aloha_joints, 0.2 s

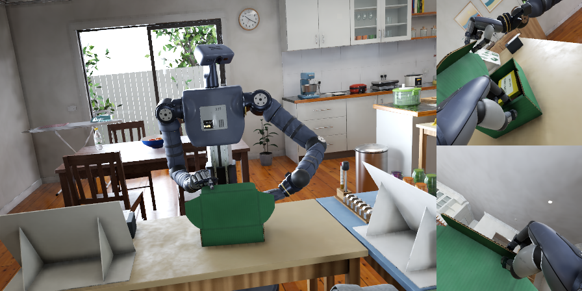R joints -13 0 -21 109 -22 13 19, 498 -10 207, 87 39 -30, 28 12 95, 0, tips 15 35 123, 17 55 126, 6 45 62, -10 43 56, -22 42 51. L joints 23 47 -41 90 107 -60 -79, 453 171 61, 3 -34 -94, -7 94 -34, 0, tips 15 -38 124, 16 -56 126, 7 -45 63, -10 -42 56, -22 -42 51. Torso joints 752. Base. Camera 1801 111 659, -98 -6 -21, -4 99 -9
[0.405, 0.828, -0.708, 1.578, 1.869, -1.044, -1.381, 0.00, 0.015, -0.038, 0.124, 0.016, -0.056, 0.126, 0.007, -0.045, 0.063, -0.010, -0.042, 0.056, -0.022, -0.042, 0.051, -0.222, 0.003, -0.365, 1.911, -0.391, 0.219, 0.333, 0.00, 0.015, 0.035, 0.123, 0.017, 0.055, 0.126, 0.006, 0.045, 0.062, -0.010, 0.043, 0.056, -0.022, 0.042, 0.051, 0.752, 0.000, 0.000, 0.000]

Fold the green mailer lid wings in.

[0.406, 0.828, -0.707, 1.576, 1.872, -1.047, -1.383, 0.00, 0.019, -0.065, 0.111, 0.023, -0.025, 0.109, 0.007, -0.045, 0.063, -0.010, -0.042, 0.056, -0.022, -0.042, 0.050, -0.223, 0.009, -0.365, 1.897, -0.389, 0.208, 0.335, 0.09, 0.015, 0.027, 0.123, 0.016, 0.063, 0.125, 0.006, 0.045, 0.064, -0.010, 0.042, 0.058, -0.022, 0.041, 0.053, 0.751, 0.000, 0.000, 0.000]
